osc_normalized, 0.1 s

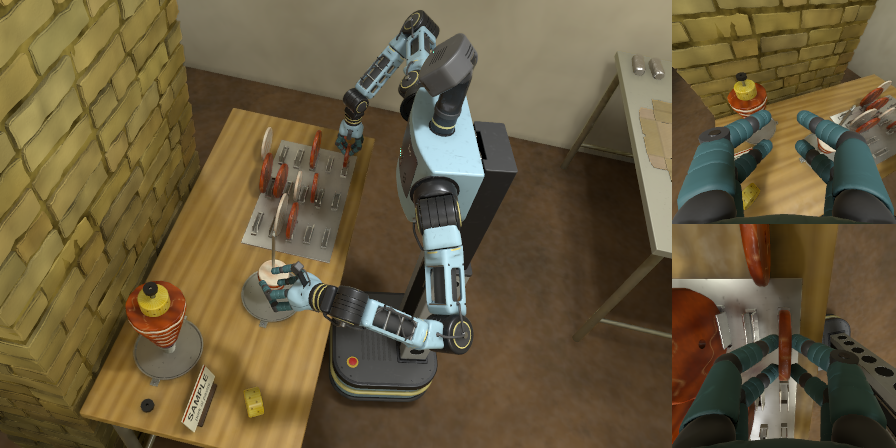R 225 -410 114, -1 0 -100, -98 20 1, 7, tips 19 -11 131, 19 13 131, -19 12 131, -19 -12 130. L 451 385 441, 72 -49 -48, -57 -83 0, 26, tips 19 21 131, 19 -21 131, -19 -21 131, -19 21 131. Base. Camera 421 1056 1531, -8 -61 -78, -99 0 10

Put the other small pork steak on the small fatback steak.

[-0.001, 0.001, 0.051, 0.000, 0.000, 0.000, 1.00, 0.000, 0.000, 0.000, 0.000, 0.000, 0.000, 0.000, 0.000, 0.000, 0.000, 0.000, 0.000, 0.000, 0.000, 0.000, 0.000, 0.000, 0.000, 0.54, 0.000, 0.000, 0.000, 0.000, 0.000, 0.000, 0.000, 0.000, 0.000, 0.000, 0.000, 0.000, 0.000, 0.000, 0.000]
